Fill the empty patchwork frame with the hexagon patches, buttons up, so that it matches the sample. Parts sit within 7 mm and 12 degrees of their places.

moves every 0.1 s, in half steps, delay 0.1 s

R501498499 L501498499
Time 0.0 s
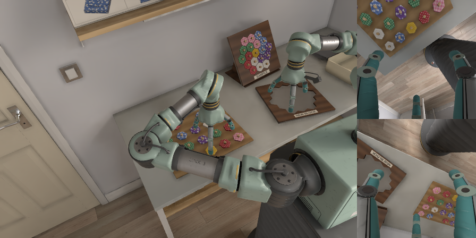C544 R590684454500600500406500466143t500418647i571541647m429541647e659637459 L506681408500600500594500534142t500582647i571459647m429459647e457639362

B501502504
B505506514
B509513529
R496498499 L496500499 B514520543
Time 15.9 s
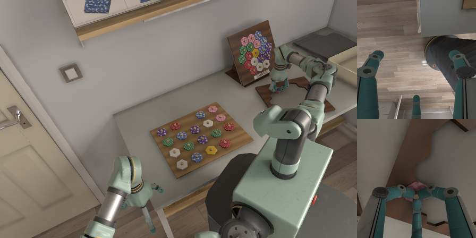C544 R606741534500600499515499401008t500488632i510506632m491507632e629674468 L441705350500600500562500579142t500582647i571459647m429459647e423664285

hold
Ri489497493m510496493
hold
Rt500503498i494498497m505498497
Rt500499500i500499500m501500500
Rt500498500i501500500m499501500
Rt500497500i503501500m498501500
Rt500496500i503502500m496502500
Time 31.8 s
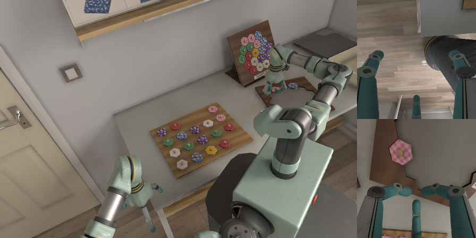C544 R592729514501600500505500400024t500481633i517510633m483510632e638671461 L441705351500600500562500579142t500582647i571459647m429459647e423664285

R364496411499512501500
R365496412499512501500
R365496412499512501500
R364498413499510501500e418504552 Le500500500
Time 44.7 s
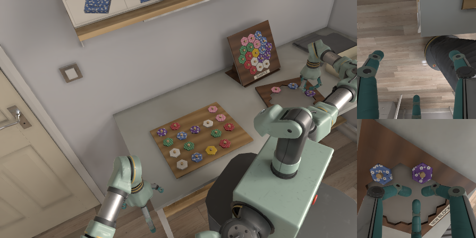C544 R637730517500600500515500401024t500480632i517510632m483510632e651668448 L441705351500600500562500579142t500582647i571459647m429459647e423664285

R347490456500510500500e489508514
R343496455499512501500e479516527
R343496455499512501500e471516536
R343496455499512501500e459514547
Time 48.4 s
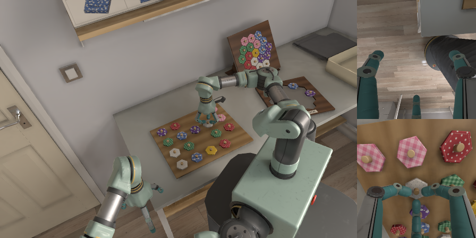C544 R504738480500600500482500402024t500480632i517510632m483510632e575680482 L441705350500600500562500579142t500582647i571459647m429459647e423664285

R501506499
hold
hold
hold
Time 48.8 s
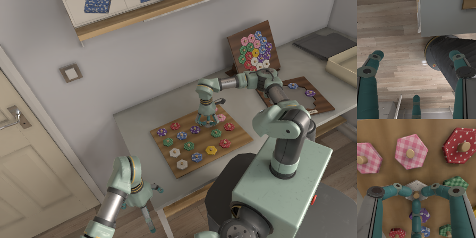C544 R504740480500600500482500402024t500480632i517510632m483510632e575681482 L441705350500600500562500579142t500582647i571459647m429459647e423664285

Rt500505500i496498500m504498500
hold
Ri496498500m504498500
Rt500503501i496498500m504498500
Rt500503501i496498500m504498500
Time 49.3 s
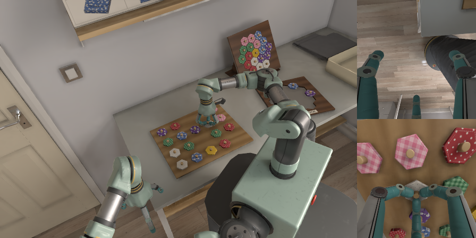C544 R504740480500600500482500402015t500485632i513508632m487508632e575681482 L441705350500600500562500579142t500582647i571459647m429459647e423664285

Rt500504500i496498500m504498500
Rt500499500i496497500m501500500
Rt500502498i497498497m504498497
Rt500505496i493496494m508495494
Rt500506496
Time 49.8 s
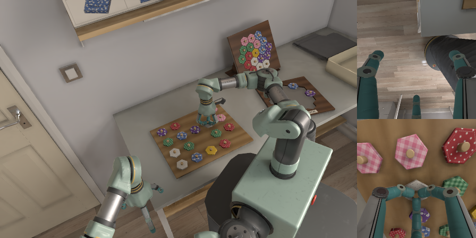C544 R504740480500600500482500402010t500487633i510506633m489506633e575681482 L441705350500600500562500579142t500582647i571459647m429459647e423664285

R501490499m507496495
R501476499
R513458498
R533446501500498500500
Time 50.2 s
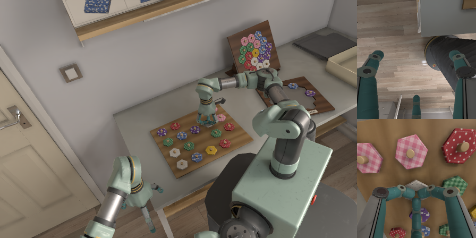C544 R504739480500600500482500402008t500488632i510505632m490506632e575681482 L441705350500600500562500579142t500582647i571459647m429459647e423664285

R565446505500496500500
R599454511500492500500
R629470515500490500500
R650484516500488500500
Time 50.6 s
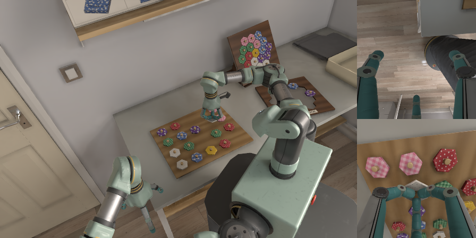C544 R513731481500600500484500401008t500488632i510505632m490506632e584676483 L440705350500600500562500579142t500582647i571459647m429459647e423664285

R659492516497488500500
R661496516499488499500
R661498516499488499500
R663498517500486500500
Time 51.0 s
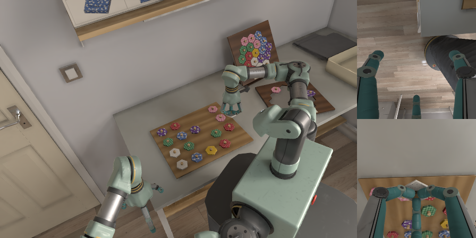C544 R538729484500600500490500400008t500488632i510505632m490506632e609674478 L441705350500600500562500579142t500582647i571459647m429459647e423664285

R663498517500486500500
R664498516500486500500
R661498516501488499500
R661498516501488499500
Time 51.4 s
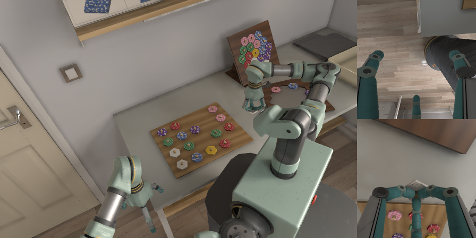C544 R566729488499600500498500400008t500488632i510505632m490506632e633671465 L441705350500600500562500579142t500582647i571459647m429459647e423664285

R661496516501488499500e593488406
R661496516500486500500
R661496516500486500500
R663498514499486499500
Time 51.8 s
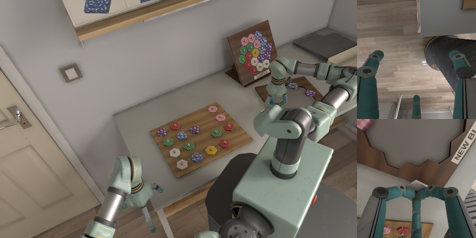C544 R593729491499600500506500400008t500488632i510505632m490506632e650669449 L441705351500600500562500579142t500582647i571459647m429459647e423664285

R660500514500486497500
R654504514501488499500e536486435
R640512514501488499500e526494450
R619520510501490499500
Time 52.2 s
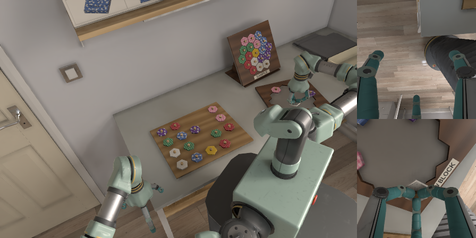C544 R620729494500600499513500401008t500488632i510505632m490506632e659665435 L441705351500600500562500579142t500582647i571459647m429459647e423664285

R591522508
R559522505501496499500
R533514501500498500500
R514506500500498500500
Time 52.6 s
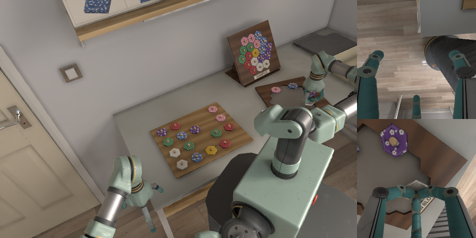C544 R637733496500600500518500402008t500488632i510505632m490506632e661665430 L441705351500600500562500579142t500582647i571459647m429459647e423664285

hold
hold
hold
Rt500504498m506495495
hold
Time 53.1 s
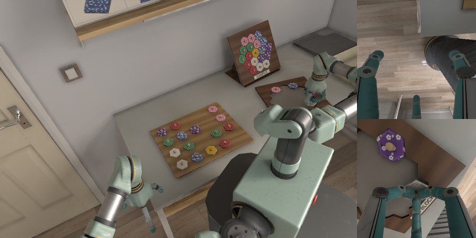C544 R639735496500600500519500402008t500488632i510505632m490506632e661666430 L441705351500600500562500579142t500582647i571459647m429459647e423664285

hold
hold
R499502496500504500500
R499508496500506500500
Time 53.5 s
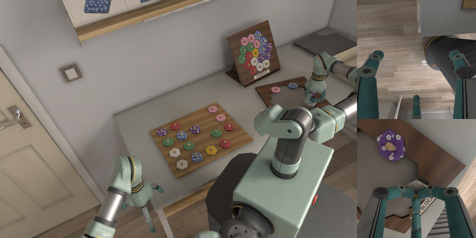C544 R639735496500600500519500402008t500488632i510505632m489505632e661666430 L441705351500600500562500579142t500582647i571459647m429459647e423664285

R499514496
R500516497t500505497i493497494m507495494
R500516497i492497494
R501514496m508495494
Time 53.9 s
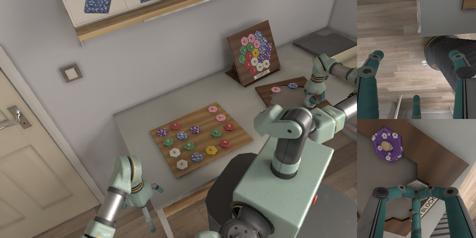C544 R639737496500600499516499401008t500488632i510505632m489505632e661666430 L441705351500600500562500579142t500582647i571459647m429459647e423664285

R501510496
R504508493t500506497i492496494
R506504491
hold
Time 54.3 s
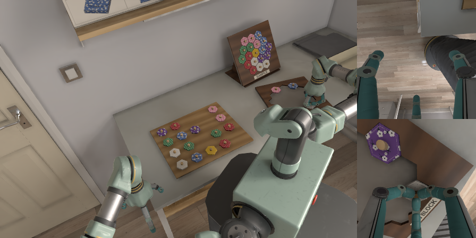C544 R639740495500600499516499401008t500488632i510505632m489505632e662667430 L441705351500600500562500579142t500582647i571459647m429459647e423664285

R503498494
Rt500506496i491496494m509494493
hold
Rt500507496i491495493m510494493
hold
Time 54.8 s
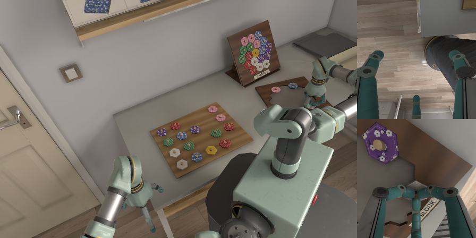C544 R639740495500600500516500401008t500488632i510505632m489505632e662668430 L441705351500600500562500579142t500582647i571459647m429459647e423664285

hold
Rt500503498i495498497m505497497
Rt500500499i499500500m500499500
Rt500498500i501501500m499501500
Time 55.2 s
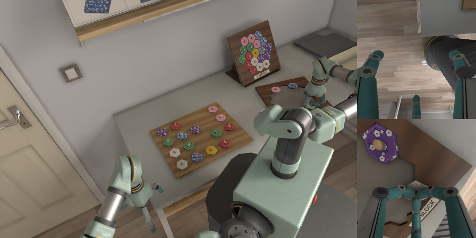C544 R639740495500600499516499401008t500487632i510505632m489505632e662667430 L441705351500600500562500579142t500582647i571459647m429459647e423664285

Rt500497500i503502500m497502500
Rt500497500i503502500m497502500
Rt500495500i505503500m495503500
Ri505503500
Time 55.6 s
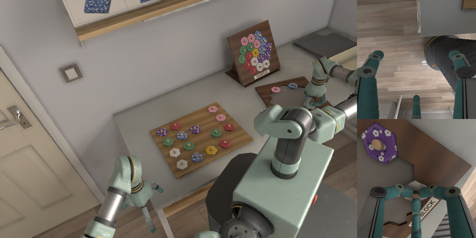C544 R639740495500600499516499401015t500484632i513507632m486507632e662667430 L441705351500600500562500579142t500582647i571459647m429459647e423664285

Rm497502500
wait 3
R500494497
hold
R500490497
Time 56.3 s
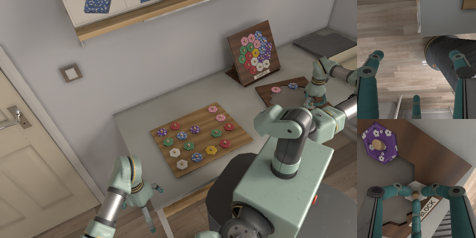C544 R639740495500600499516499401024t500480632i517510632m483509632e662667430 L441705351500600500562500579142t500582647i571459647m429459647e423664285

R501486499
R501476499
R489464494e501496496
R467450490e499492501
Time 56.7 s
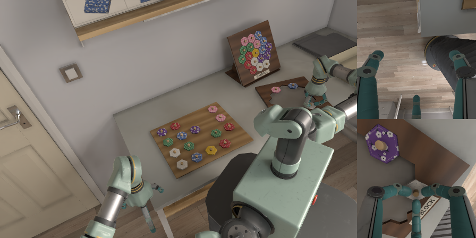C544 R639738495500600500516500401024t500480632i517510632m483509632e662667430 L441705351500600500562500579142t500582647i571459647m429459647e423664285

R435448484e496488507
R402454477500498500500e490486518
R372468470500496500500e483498534
R351482466
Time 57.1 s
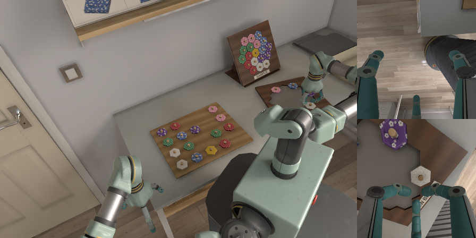C544 R631731493500600500516500401024t500480632i517510632m483509632e662665430 L441705351500600500562500579142t500582647i571459647m429459647e423664285

R341492464500496500500
R337496463
R336498462500496500500
R337498460e427522600
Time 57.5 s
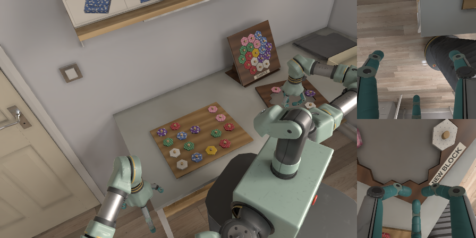C544 R605729488501600500519500402024t500480632i517510632m483509632e656666440 L441705351500600500562500579142t500582647i571459647m429459647e423664285

R337498460500496503500e415526604
R337496460500496503500e399526605
R336496462
R337496460500496500500
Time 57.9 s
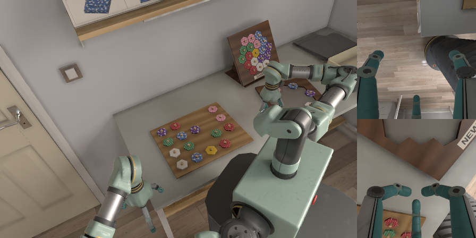C544 R577729481500600500521500402024t500480632i517510632m483509632e643670456 L441705351500600500562500579142t500582647i571459647m429459647e423664285

R338498462500496500500
R346498463500496500500
R360498466
R381498470500496503500
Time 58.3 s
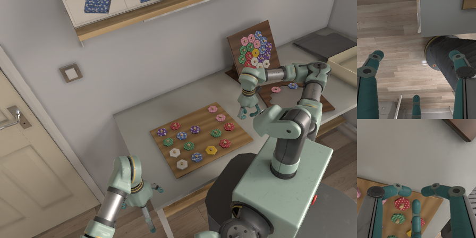C544 R550729475501600500523500403024t500480632i517510632m483509632e620673473 L441705351500600500562500579142t500582647i571459647m429459647e423664285

R411500477
R442500485
R467500490
hold
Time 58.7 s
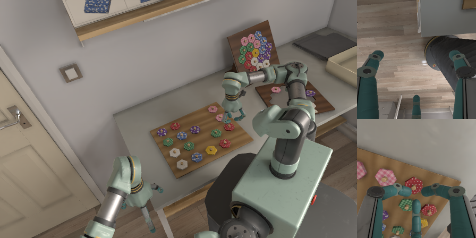C544 R533729471500600500524500403024t500480632i517510632m483509632e602675480 L441705350500600500562500579142t500582647i571459647m429459647e423664285

hold
hold
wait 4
R503498500
hold
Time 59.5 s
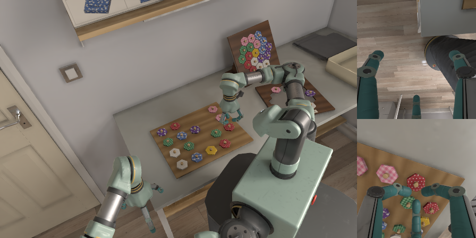C544 R531729470500600500525500403024t500480632i517510632m483509632e601676480 L441705350500600500562500579142t500582647i571459647m429459647e423664285

hold
hold
R501508499
R500522500500498500500
R500536500
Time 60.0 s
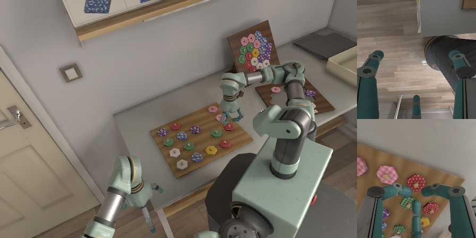C544 R531730471500600500525500403024t500480632i517510632m483509632e601676480 L441705350500600500562500579142t500582647i571459647m429459647e423664285

R500540500
R501538499
R503532497e497506500
R503522497
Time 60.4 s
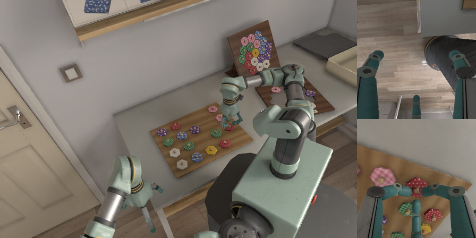C544 R531736471500600500525500403024t500480632i517510632m483509632e601678480 L441705350500600500562500579142t500582647i571459647m429459647e423664285

R500514497
hold
hold
R501498499
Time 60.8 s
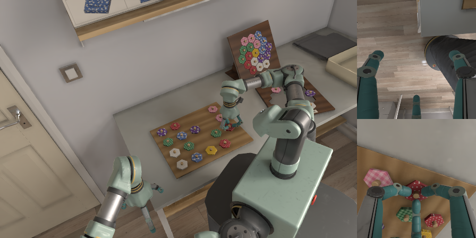C544 R531740471500600500525500403024t500480632i517510632m483509632e601679480 L441705350500600500562500579142t500582647i571459647m429459647e423664285

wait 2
Rt500505500i496498500m504498500
hold
Rt500505500m504498500
Rt500504500i496498500m504498500
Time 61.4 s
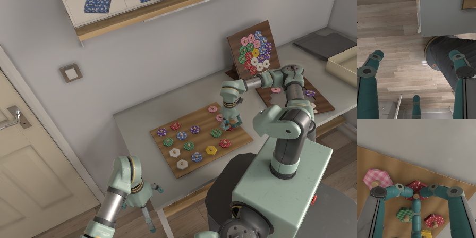C544 R531740471500600500525500403016t500485632i514508632m486508632e601679480 L441705350500600500562500579142t500582647i571459647m429459647e423664285

Rt500503500m504498500
Rt500504500i496498500m504498500
Rt500499500i496498500m499500500
Rt500500499i499499499m502499498
Rt500503497i496497496m506496495
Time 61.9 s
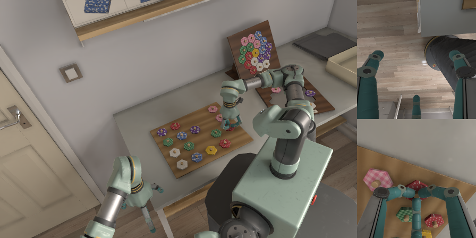C544 R531740471500600500525500403010t500488633i511506633m488507633e601679480 L441705350500600500562500579142t500582647i571459647m429459647e423664285

Rt500506496i494497495m509495494
R501490499
R501474499m507496496
R511458500t500505498
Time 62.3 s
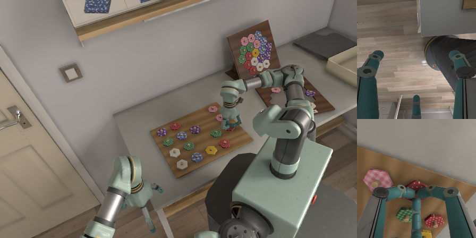C544 R531740471500600500525500403008t500488631i510505631m490506632e601679480 L441705350500600500562500579142t500582647i571459647m429459647e423664285

R528446505i494497496
R558446512
R589454521500502500500
R615470526500504500500
